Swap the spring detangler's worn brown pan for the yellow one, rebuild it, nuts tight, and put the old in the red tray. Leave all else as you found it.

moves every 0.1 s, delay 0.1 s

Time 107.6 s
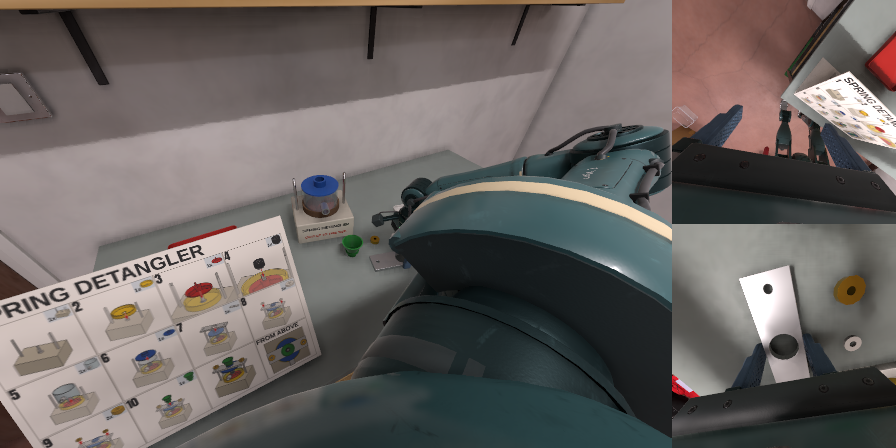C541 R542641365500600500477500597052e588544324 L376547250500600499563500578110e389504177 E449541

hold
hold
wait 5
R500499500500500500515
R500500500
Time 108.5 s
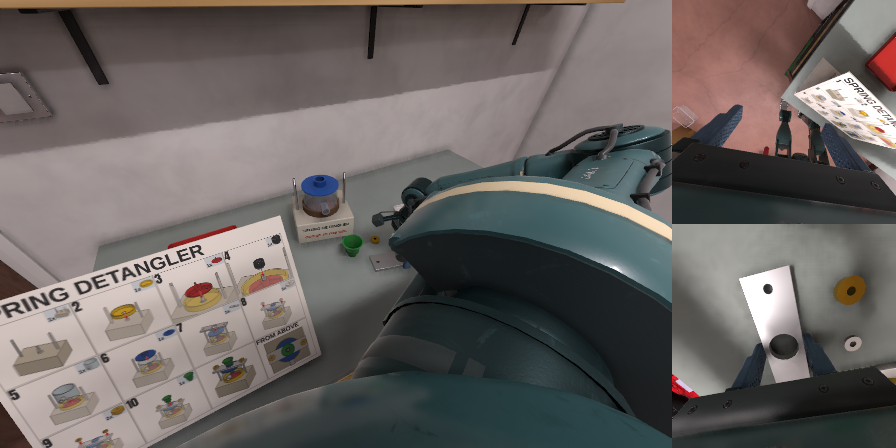C541 R542641365500600500477500597053e588544323 L376547250500600499563500578110e389504177 E449541

hold
hold
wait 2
R500487500
R499473500
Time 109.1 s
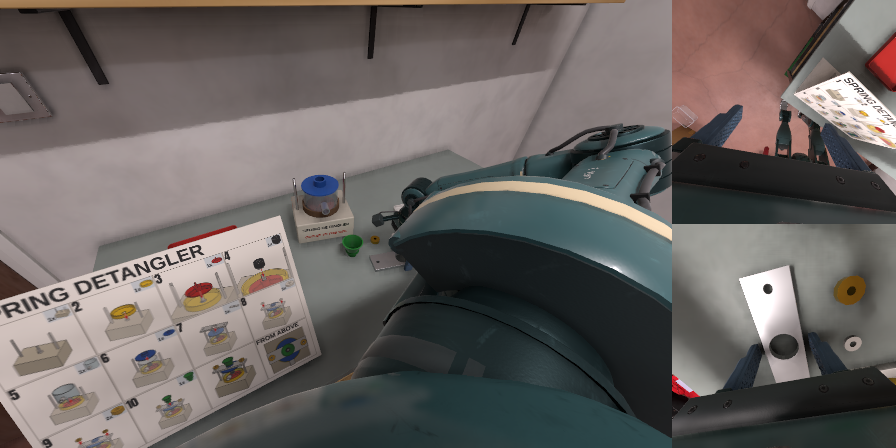C541 R542641365500600500477500597067e588544323 L376547250500600499563500578110e389504177 E449541

R493461503
R486455508500500500484
R477456515e494503508
R470461520e485505519
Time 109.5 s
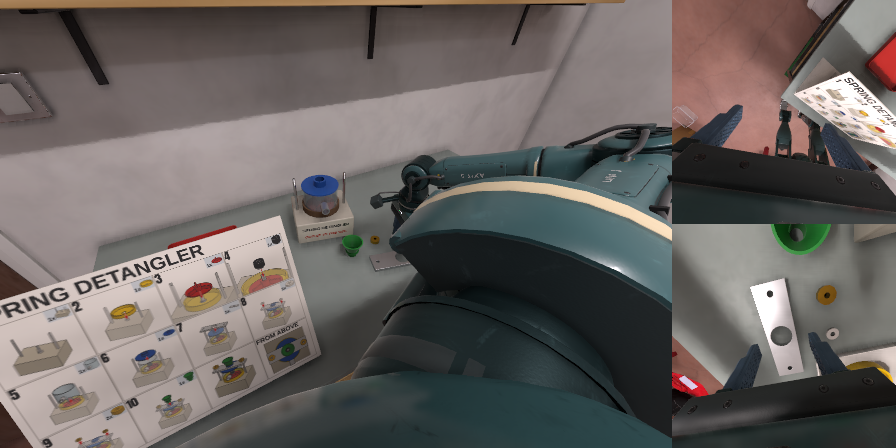C541 R539626367500600500477500597065e591543320 L376547250500600499563500578110e389504177 E449541

R466465523e479503526
R464467523
R464467523500499500500
R463467524
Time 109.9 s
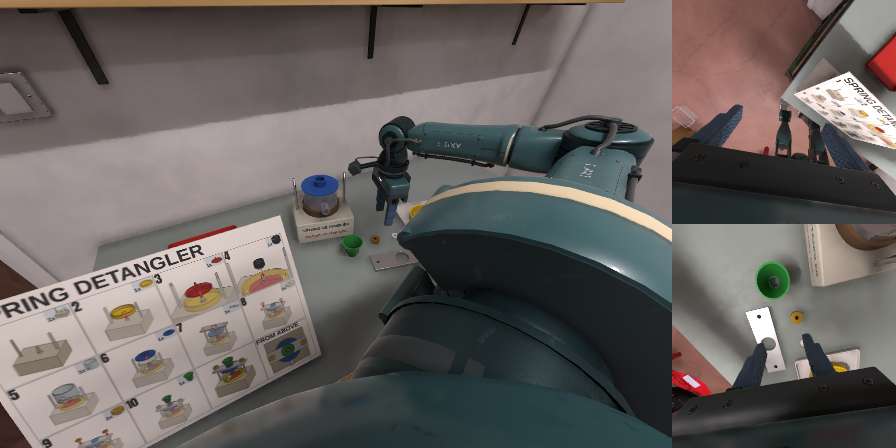C541 R525610377500600500477500597051e582544330 L376547250500600499563500578110e389504177 E449541

R463468524
R462471524
R460477526500500500500
R458483528
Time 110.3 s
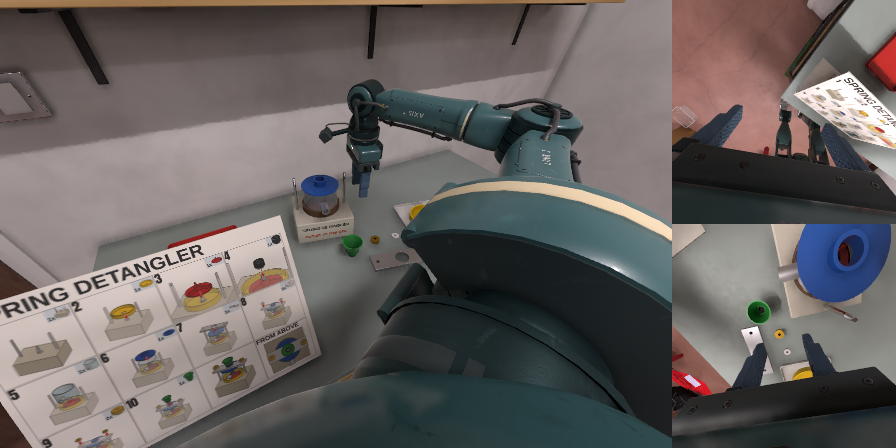C541 R509596387500600500476500597051e568543341 L376547250500600499563501578110e389504177 E449541

R456491529e449493520
R457498528e447492517
R467507521
R480514513
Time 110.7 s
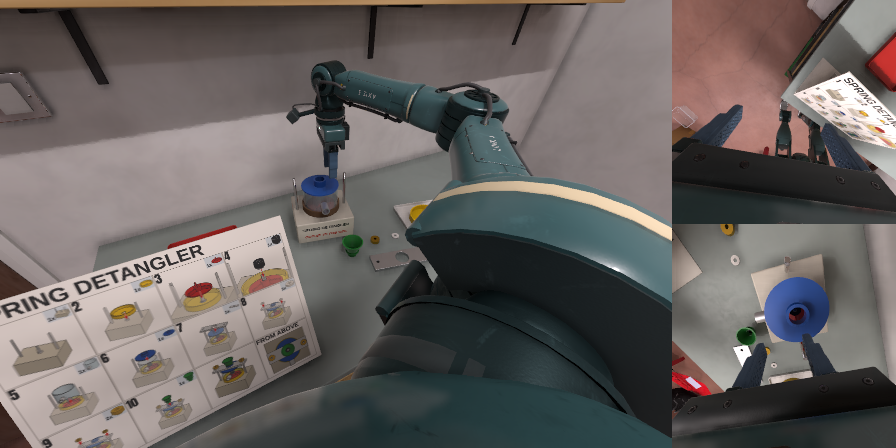C541 R490591400500600499476501597051e545540350 L376547250500600499563501578110e389504177 E449541

R492511507
hold
hold
hold
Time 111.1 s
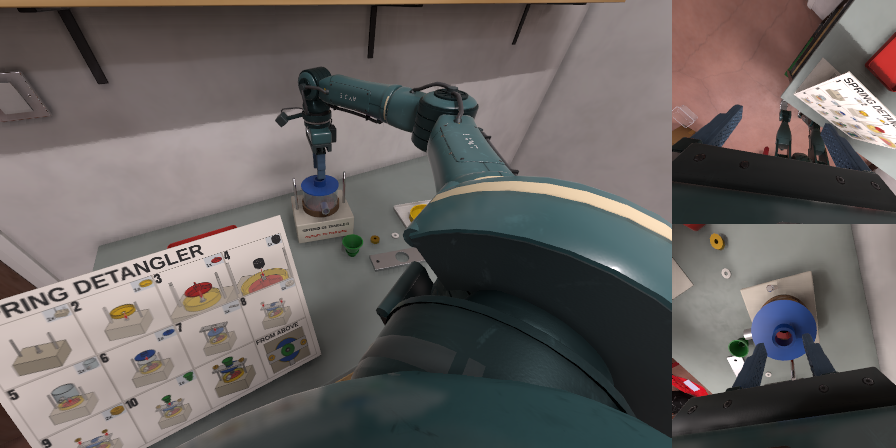C541 R484595403500600500476500597051e538541352 L376547250500600499563500578110e389504177 E449541

hold
hold
hold
R500507500
R500515501
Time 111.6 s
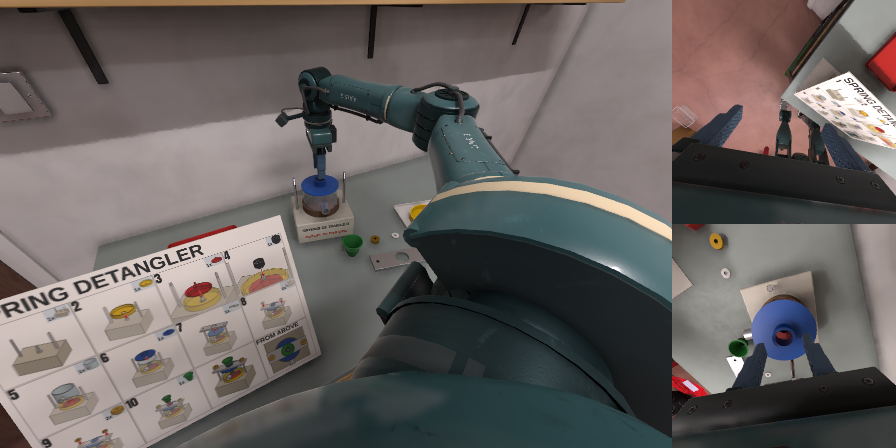C541 R484595403500600500476500597051e539541352 L376547250500600499563500578110e389504177 E449541

R500517501
R500514500
R500510500
R500507500
